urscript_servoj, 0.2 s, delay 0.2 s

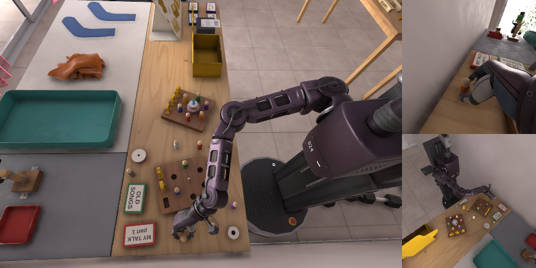R joints 80 3 -101 75 39 -49 114, 584 178 37, 7 52 -85, 99 -13 0, 16, tips 13 19 104, 13 59 106, 5 36 62, -8 33 56, -18 33 50. Torso joints 551. Camera 554 181 775, -10 -46 -88, -99 14 4
servoj([1.4044, 0.0443, -1.7615, 1.3011, 0.6827, -0.8587, 1.9845])
rq_move(203)
set_thumb([0.013, 0.019, 0.104])
set_index([0.013, 0.059, 0.106])
set_middle([0.005, 0.036, 0.062])
set_ring([-0.008, 0.033, 0.056])
set_little([-0.018, 0.033, 0.050])
set_torso([0.551])

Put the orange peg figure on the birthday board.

servoj([1.3973, 0.0374, -1.7623, 1.2894, 0.6751, -0.8548, 1.9862])
rq_move(235)
set_thumb([0.013, 0.025, 0.104])
set_index([0.013, 0.050, 0.106])
set_middle([0.005, 0.037, 0.062])
set_little([-0.017, 0.033, 0.050])
